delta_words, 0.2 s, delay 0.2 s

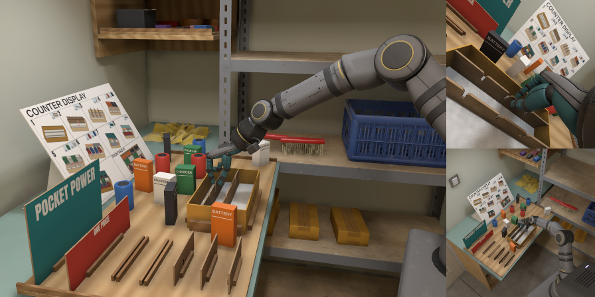R -14 387 890, -8 100 0, -95 -8 29, 0, tips 13 31 105, 13 49 106, 5 37 56. Base. Camera 461, 0 32 95, 100 -1 0

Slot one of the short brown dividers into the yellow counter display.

R right 31 up 83 near 36 tipaway 0 open 7t500494499i500504499m500501503 B500500500
